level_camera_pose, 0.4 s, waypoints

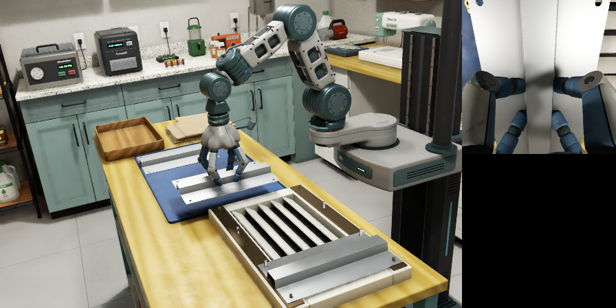R -71 551 1210, 0 100 0, -41 0 -91, 53, tips 0 -35 156, 36 0 157, 0 36 157, -35 0 156. Base. Camera 650, -3 37 93, 100 9 0
R482638553500600500459500409053t500500500i500500500m500500500r500500500 B500500500

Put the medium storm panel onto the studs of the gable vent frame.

R507638530500600500460500408038t500531485i454500471m500454472r544500474
